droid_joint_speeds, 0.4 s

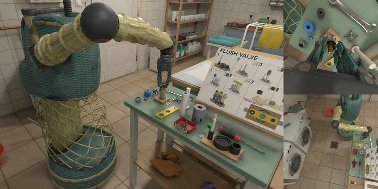R joints 117 21 68 112 110 71 -11, 617 70 121, 0 0 -100, 100 5 0, 30. Torso joints 515. Camera 880 -894 587, -33 81 -48, 92 40 3

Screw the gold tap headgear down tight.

[-0.16, 0.05, 0.18, 0.00, -0.12, 0.16, -1.89, 0.73, 0.000]
